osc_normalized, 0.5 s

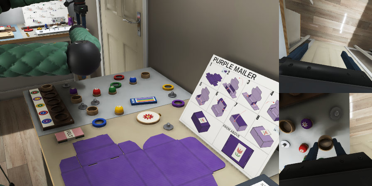R 679 1 77, 1 0 -100, 0 100 0, 48. L 810 416 233, 0 0 -100, 0 100 0, 110. Base. Camera 321 -1417 647, 39 81 -43, 90 -44 -1

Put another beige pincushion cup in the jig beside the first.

[-0.695, -0.188, 0.000, 0.000, 0.000, 0.000, 0.30, 0.002, 0.001, -0.002, 0.000, 0.000, 0.000, -1.00, 0.000, 0.000, 0.000]
